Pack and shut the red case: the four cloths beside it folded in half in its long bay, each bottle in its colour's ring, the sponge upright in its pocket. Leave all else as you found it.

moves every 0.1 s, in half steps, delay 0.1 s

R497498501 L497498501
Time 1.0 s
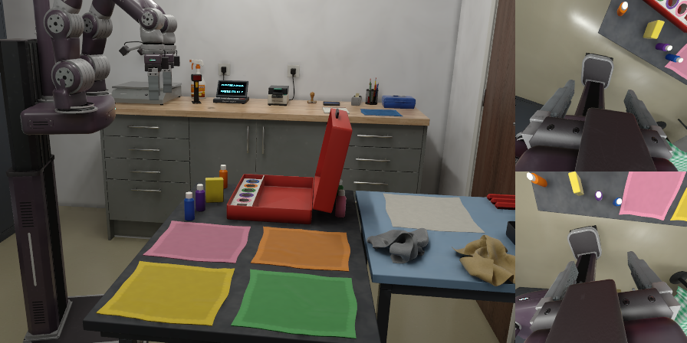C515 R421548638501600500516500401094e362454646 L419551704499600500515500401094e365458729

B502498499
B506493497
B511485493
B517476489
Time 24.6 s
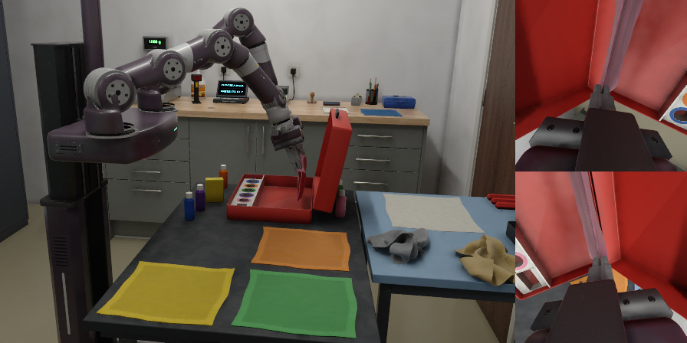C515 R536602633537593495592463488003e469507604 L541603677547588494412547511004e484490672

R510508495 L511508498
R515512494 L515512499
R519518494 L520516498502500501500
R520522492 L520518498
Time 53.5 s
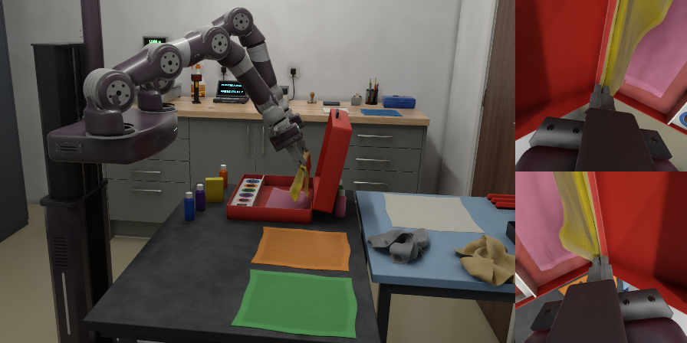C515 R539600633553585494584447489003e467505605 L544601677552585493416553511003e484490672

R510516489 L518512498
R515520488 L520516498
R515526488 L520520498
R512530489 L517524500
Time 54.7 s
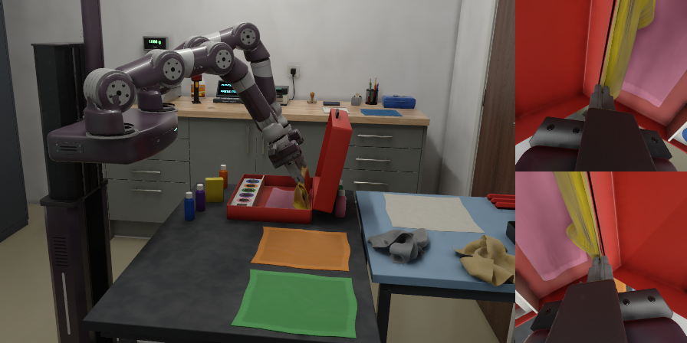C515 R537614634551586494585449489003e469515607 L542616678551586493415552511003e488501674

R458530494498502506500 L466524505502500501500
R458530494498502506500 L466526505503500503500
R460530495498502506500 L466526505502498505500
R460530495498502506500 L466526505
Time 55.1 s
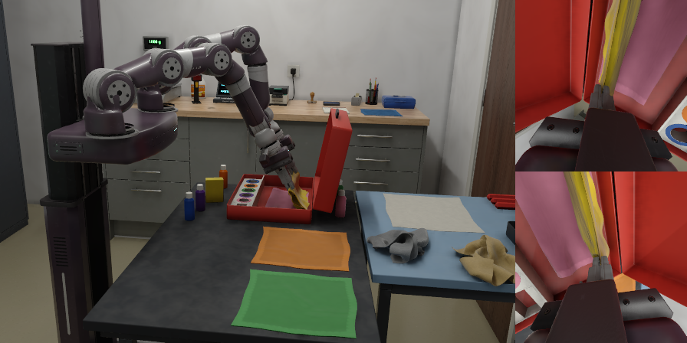C515 R529620634547588495587452489003e467516609 L534621678550587493414550512003e488504677

R460530495498502506500 L466526505503498503500
R460530495498500506500 L466526505502500505500
R460532495 L468526506502500505500
R462532493499502504500 L469526504502498505500
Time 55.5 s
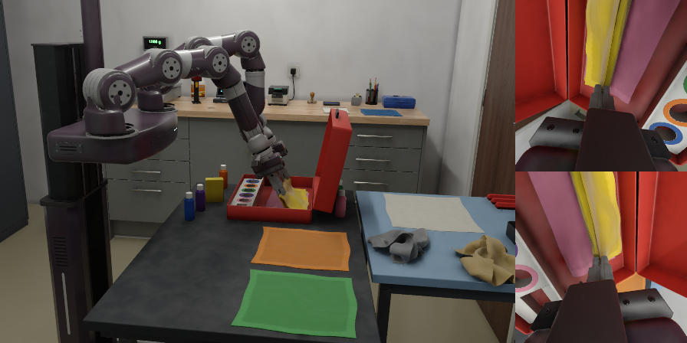C515 R521627636544590495589456489003e465519612 L526628680546589493412546512003e489508680

R464530494499502504500 L471526505502498505500
R467526493499502504500 L473524504
R471524492499500504500 L477520505503500503500
R475518492499500504500 L484514503
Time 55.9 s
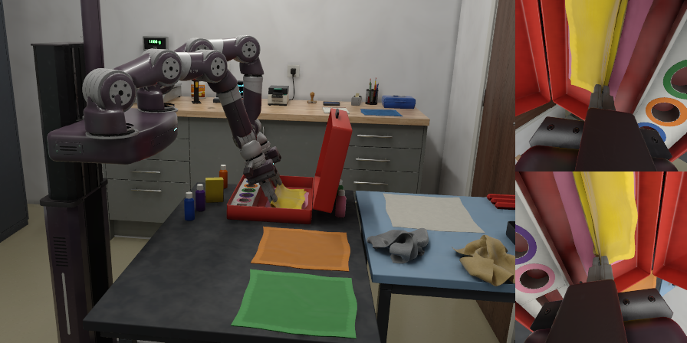C515 R515632636543590495590457488003e464521613 L521633680543590494411544512003e489512681

R480516491 L489510502
R484510490 L493506502502498501500
R489508490 L495502502
R491504490497502501500
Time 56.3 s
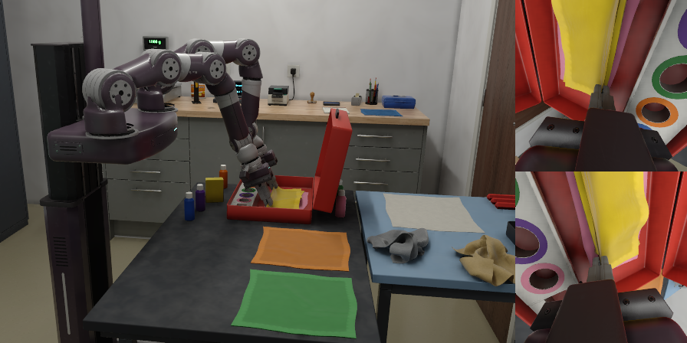C515 R512635637541591496590458488003e463523614 L518636681542591494410542512003e489514682

hold
L502498501
hold
R495502490497500501513 L502498501500500500513
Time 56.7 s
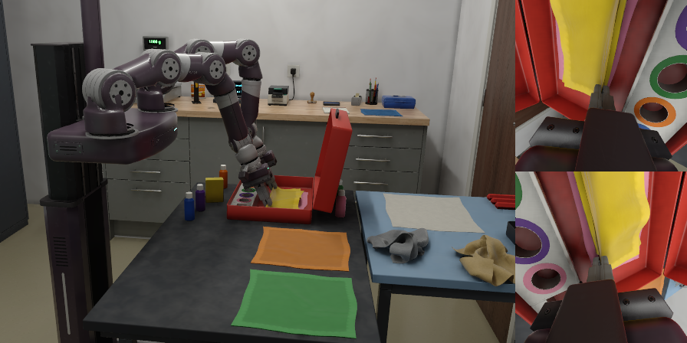C515 R512635637541591496590459488003e463523614 L517636681542591494410542512003e489514683

hold
hold
hold
hold
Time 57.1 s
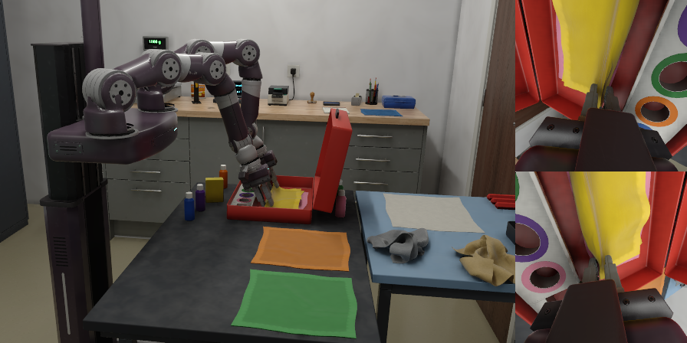C515 R512635636541591495591459488016e463523614 L517636681542591494410542512016e489514683

hold
L498496499
R494492498 L494490500
R488482498501500503503 L490482499501500503503
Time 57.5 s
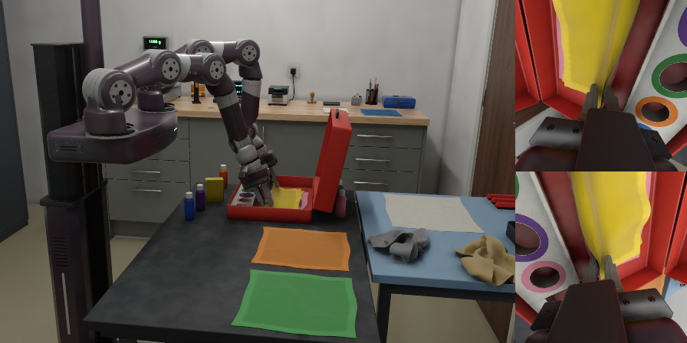C515 R512636636541591495591459489016e463523614 L517636681542591494410542512016e489514683

R481470500501500504500 L484470499502500505500
R478460501502500507507 L481460500502500507504
R484454499501500511500 L484454499501500509500
R491452495502502511512 L491452495502500511505
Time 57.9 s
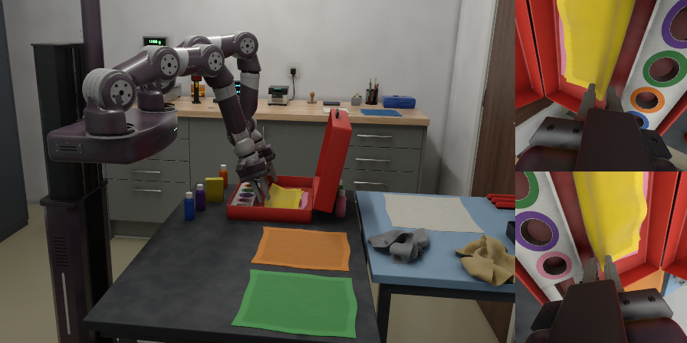C515 R508629636537593496592463488017e462517614 L514630681538592495409538512023e487508682

R494454487502502513500 L494454487504500514500
R496456482502500513500 L496456482504498514500
R496464482501500511500 L496464482502498511500
R494474485501500509500 L496474486502500507500
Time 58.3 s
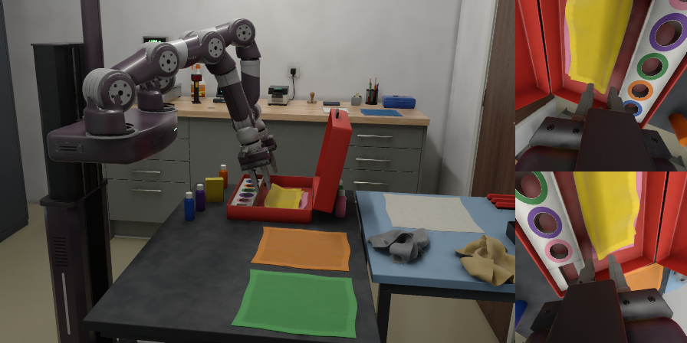C515 R508620634529596497595471488028e463508611 L514620679530595497405530512028e485498677

L496486492
R497496497499500502503 L498496495499500502503
hold
R499498497
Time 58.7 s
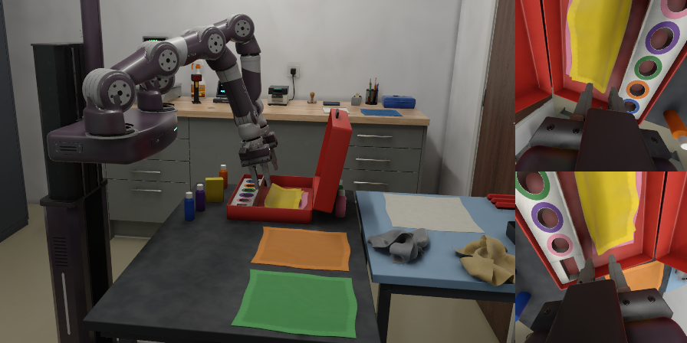C515 R507618633526597496596474488028e463505609 L513618678527596498405527512031e484494675

hold
R499498497500500500503
hold
hold
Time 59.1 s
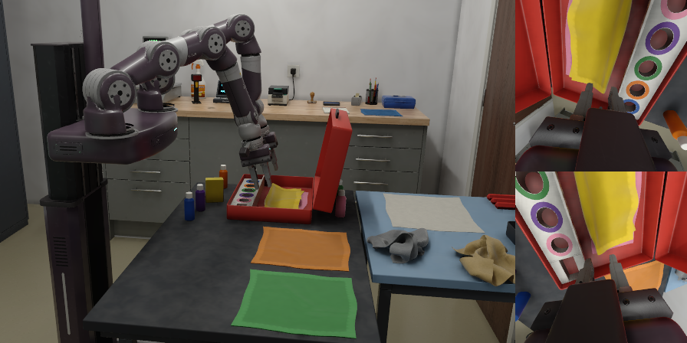C515 R507618633526597496596474488031e463505609 L514618678527596498405527512031e484494675

hold
hold
R497498497 L497498497
R496498494 L496498494
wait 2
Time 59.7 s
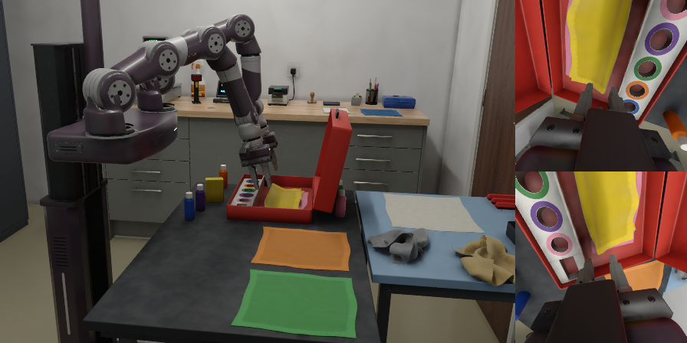C515 R507618632526597496596474488031e463505609 L513618677527596497405527512031e484494674

R499498497
hold
R498498495 L497496497
R496496492502500501500 L498494493
R497490484501500504500 L497492484502500501500
R498484474501500509500 L496486475504500501500
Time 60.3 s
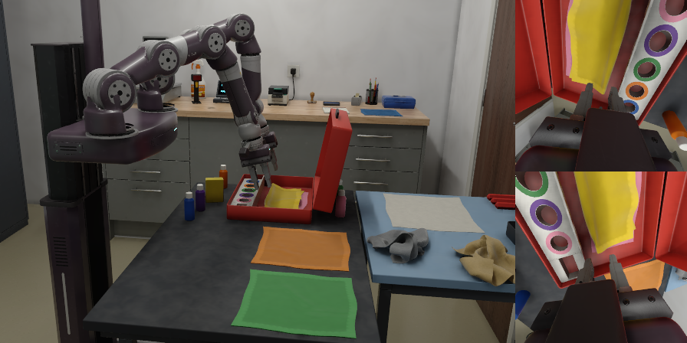C515 R507618631525597497596475487031e464504608 L513618677527596498405527512031e484494674

R497480461502500511505 L497480465506500502505
R497474448504500514500 L497474454506500502500
R498472438502500518505 L496472444504500501509
R500472426502500518500 L496472431501500503500
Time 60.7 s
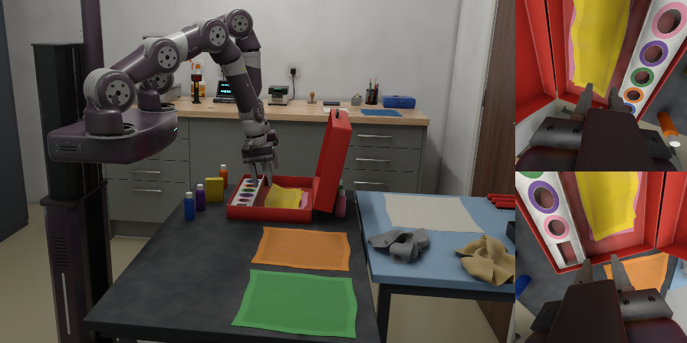C515 R507613621515599498598485487040e467498600 L513613668526597502404525513031e483489664

R499478417503500516500 L499478423499500504511
R499486411502500513500 L499488415497500503500
R500496409499500508505 L501494411494500504503
R502498408500500506500 L500498407494500506500
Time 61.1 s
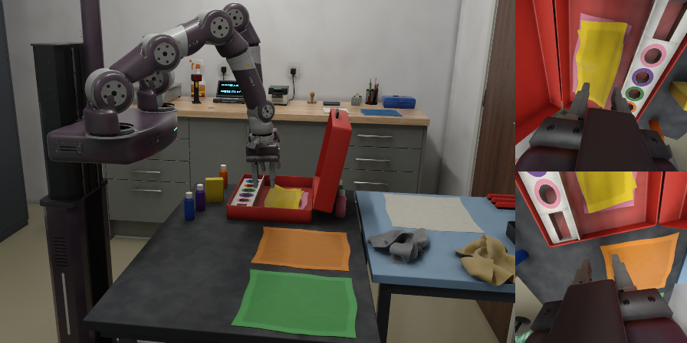C515 R508610603506600500599495487045e471493588 L513610651523597500404523513045e482487651

R502498408501500504500 L503498406493502508500
R503498406499500504500 L503498404494502511500
R503500406499500504504 L506496403497500514504
R506498409499500504500 L508498401499500515500
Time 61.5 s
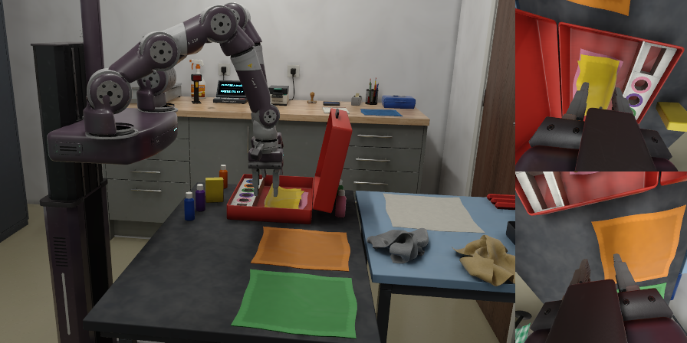C515 R509610584502600500599498487049e474492575 L514610632515599497402516513049e482488639

R508498410 L512498405499500515500
R510498415499500502500 L510500410500500513500
R515498420 L514498416502500511500
R519498426 L518498424501502509500
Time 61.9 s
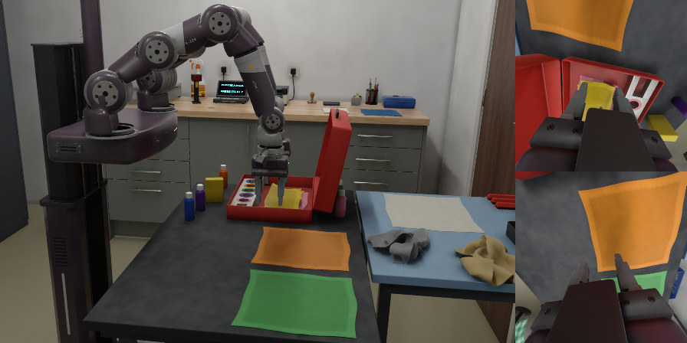C515 R511610568500600501599500487049e476492566 L516610616507600498401507513049e481490630

R525504428 L527502427502500507500
R537514430 L539512429500500506500
R547524431 L549524432501500504500
R554534440 L554536442501500503500
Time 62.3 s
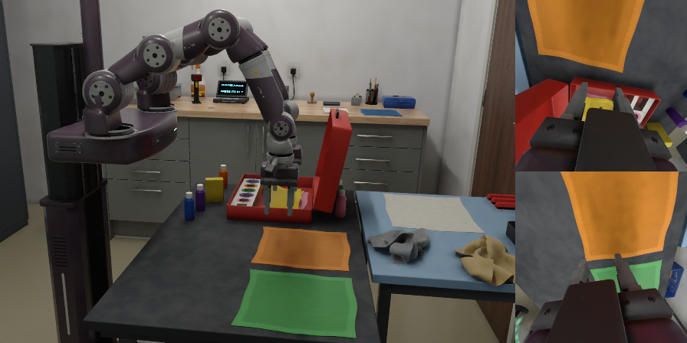C515 R519613551500600500599500487049e479498553 L524613598501600500401501513049e484502619

R551540456 L553540457
R543540474 L544540475
R533538490 L533538490498500499500
R524534498 L523536500
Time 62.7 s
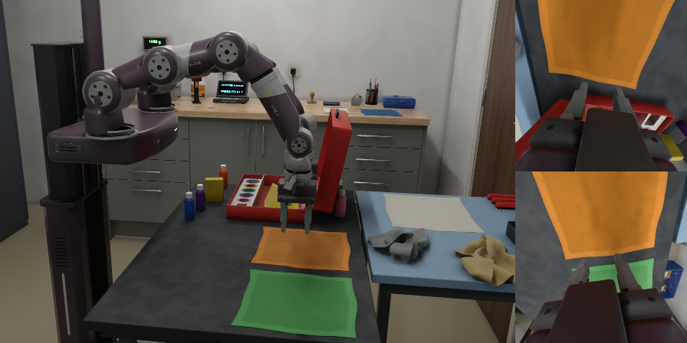C515 R527620544500600500599500487049e483507549 L533620592500600501401500513049e487514616

R516528501 L516530501
R508520501 L510520501
R504510501 L506510500
R502502501
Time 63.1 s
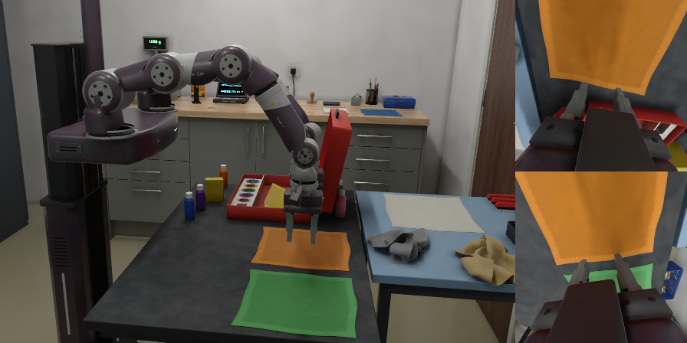C515 R531626543500600500599500487049e485516549 L536627591500600500401500513049e490523616

R499498502500500500500 L499498502
hold
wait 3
R498498506 L499498504
L498498506
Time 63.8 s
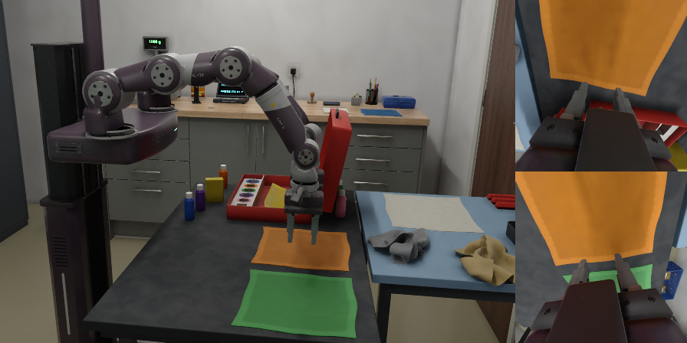C515 R531626543500600500599500487049e485516549 L537627591500600500401500513049e490523616

hold
hold
hold
R497504501 L498504499
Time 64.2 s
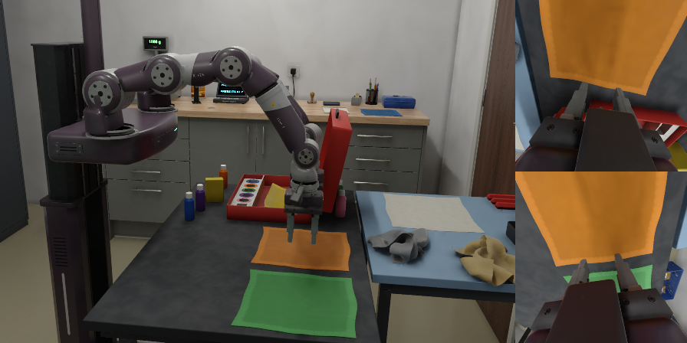C515 R531626544500600500599500487049e485516549 L537627592500600500401500513049e490523616

R496512499 L496512499
R495524496 L494524498
R495532496 L494532498
R495534496 L495536496
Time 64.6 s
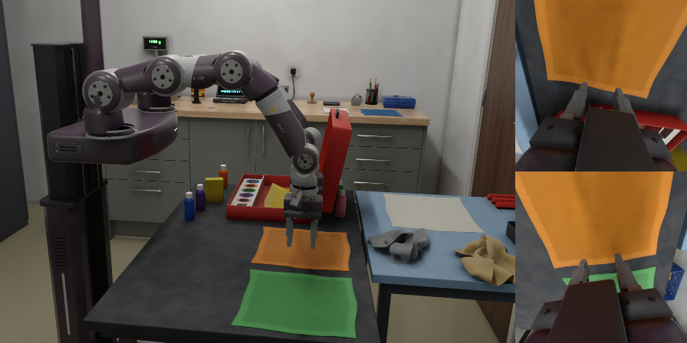C515 R531631543500600500599500487049e486520549 L536631591500600500401500513049e490527616

R495534496 L497536497
R496532499 L496532499
R497528501 L497528501
R497524501 L497524501
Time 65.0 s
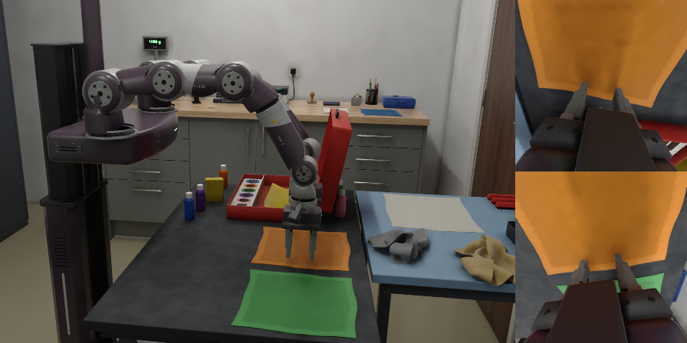C515 R530637543500600500599500487049e487525548 L536638590500600500401500513049e490533615

R497520501 L497522501
R497514501 L497514501
R500508500 L497508501
L497504501
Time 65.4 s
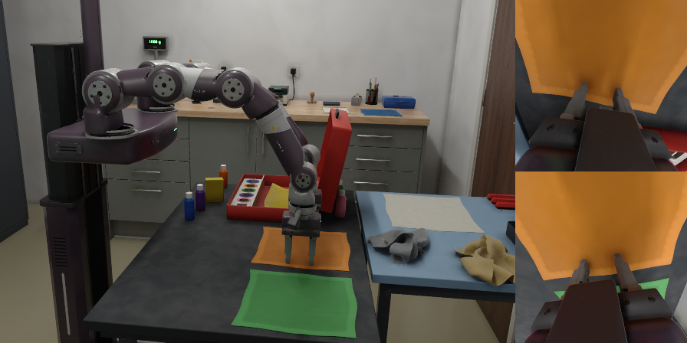C515 R530641543500600500599500487049e487528548 L536642590500600500401500513049e490538615

hold
hold
R499506502
R499504502500500500490 L497504501500500500490
R499504502500500500490 L497504501500500500490
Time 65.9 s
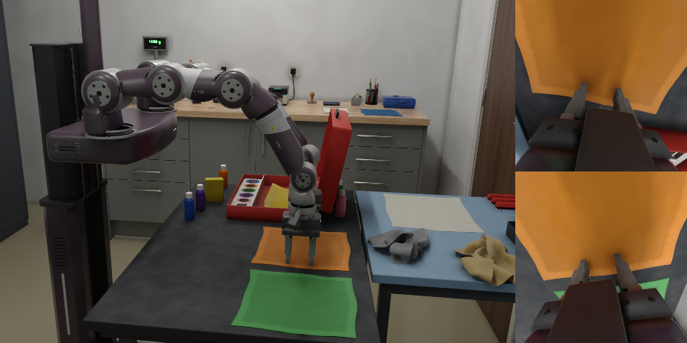C515 R530640543501600500599499487041e487529548 L536642590500600500401500513040e490538615

R497504501500500500490 L499502502500500500490
R497504501500500500490 L499502502500500500490
R496504501499500502490 L499504502500500500490
R496504501499500502490 L499502502500500500490
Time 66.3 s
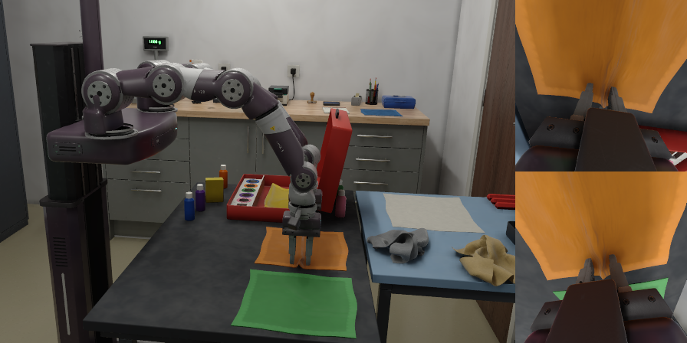C515 R530641543501600500599499487023e487529548 L536642590500600500401500513021e490538615

R496504501500500500490 L497502501500500500490
R496504501502500501490 L497504501500500500490
R496504501502500501493 L497502501500500500494
R496504501500500500494 L497502501500500500494
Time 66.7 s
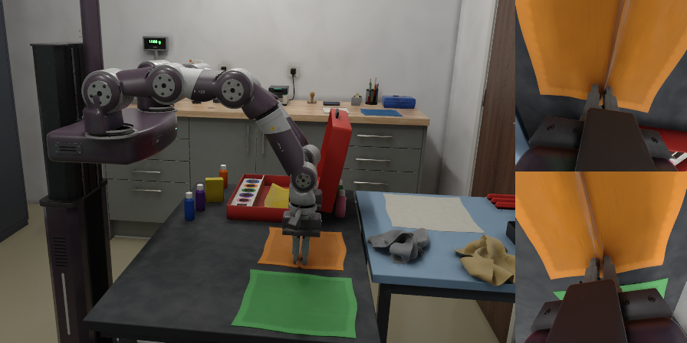C515 R530640543501600500599500487007e487529548 L536642590499600500401499513005e490539615

hold
R497504501499500502500
hold
hold
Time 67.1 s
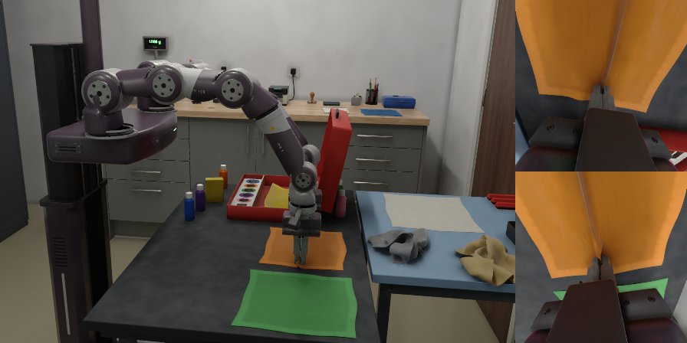C515 R530640543500600500599500487006e487529548 L536642590499600500401499513004e490539615

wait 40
R496498501 L499496502
R496490501 L499488502
R496474501500500500490 L499472502499500497500
R496456501 L497454501
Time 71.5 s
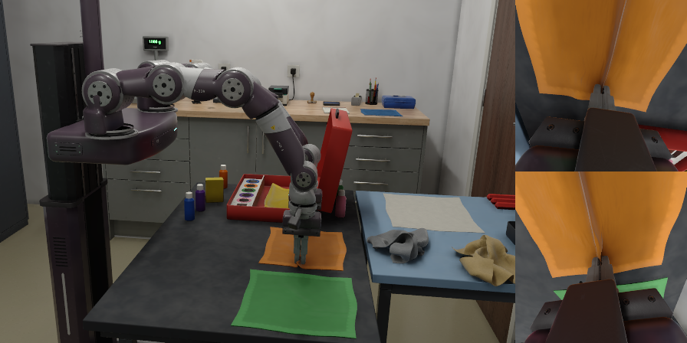C515 R530639543500600500599500487005e487526548 L536641590499600500401499513004e490535615

R496440501 L493438502499500497500
R493432502 L493432502499500497500
R493428502 L493430502499500497500
R493430502 L493430502498500495500
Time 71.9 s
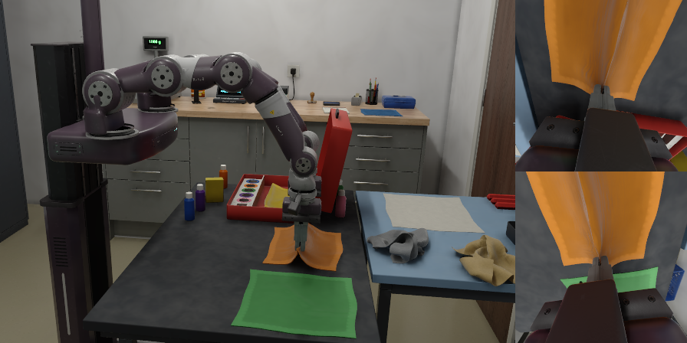C515 R529627543501600500599499487003e485514548 L535628590502600499401502513004e489521615

R490432505 L488432504498500495500
R483434507 L482434509498500495500
R475434511 L475434512496500492500
R470436515 L470436515494500492500
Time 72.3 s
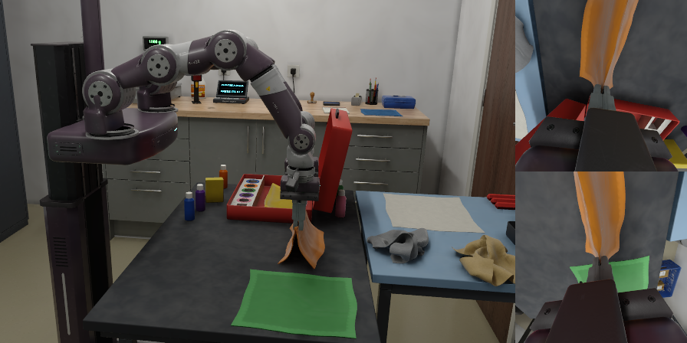C515 R528615543501600500599499487003e482505549 L533616591506600497401506513004e486509617

R464438517 L464438517495500490500
R462440519 L460440518495500490500
R462448519 L463448517495500490500
R465458515 L467458516494500492500
